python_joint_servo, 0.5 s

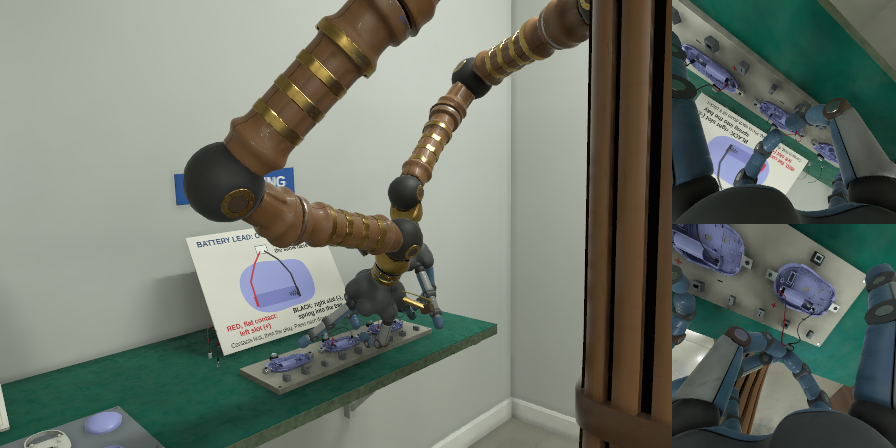R joints 24 83 -137 111 61 -50 -149, 480 -86 926, 0 0 -100, -34 -94 0, 0, tips 0 -10 164, 132 0 168, 0 10 164, -132 0 168. L joints 51 51 -137 115 -3 -72 89, 501 59 905, 56 -10 -82, -81 14 -57, 12, tips 0 16 163, 146 0 157, 0 -16 163, -146 0 158. Torso joints 598. Base. Camera -320 846 1302, 74 -66 -13, -67 -74 -4
right.servo_j([0.416, 1.447, -2.397, 1.929, 1.057, -0.876, -2.605])
right.gripper.move(0.000)
right.move_thumb(0.000, -0.010, 0.164)
right.move_index(0.132, 0.000, 0.168)
right.move_middle(0.000, 0.010, 0.164)
right.move_ring(-0.132, 0.000, 0.168)
left.servo_j([0.888, 0.895, -2.384, 2.014, -0.047, -1.261, 1.561])
left.gripper.move(0.012)
left.move_thumb(0.000, 0.016, 0.163)
left.move_index(0.146, 0.000, 0.157)
left.move_middle(0.000, -0.016, 0.163)
left.move_ring(-0.146, 0.000, 0.158)
torso.move(0.598)
base.move(0.000, 0.000, 0.000)

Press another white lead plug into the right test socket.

right.servo_j([0.416, 1.447, -2.397, 1.930, 1.056, -0.876, -2.604])
right.move_thumb(0.000, -0.007, 0.161)
right.move_middle(-0.001, 0.005, 0.160)
right.move_ring(-0.132, 0.000, 0.169)
left.servo_j([0.924, 0.911, -2.426, 2.049, -0.068, -1.267, 1.574])
left.move_index(0.146, 0.000, 0.158)
